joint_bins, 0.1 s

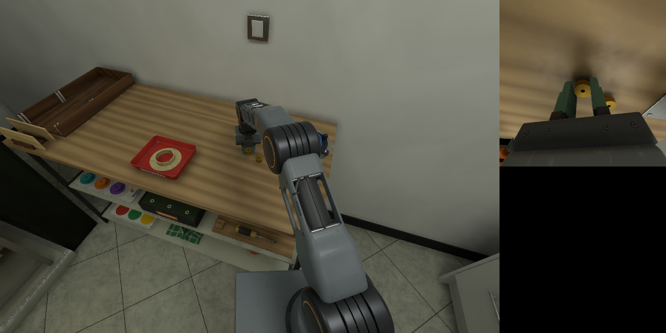R joints -14 57 60 0 61 -168, 642 148 26, 2 0 -100, 4 -100 0, 25. Torso joints 477. Base. Head -2 50. Camera 17 164 661, 64 -2 -77, -4 -100 0

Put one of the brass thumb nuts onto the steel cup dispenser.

130 123 128 128 133 137 41 128 128 128 128 128 128
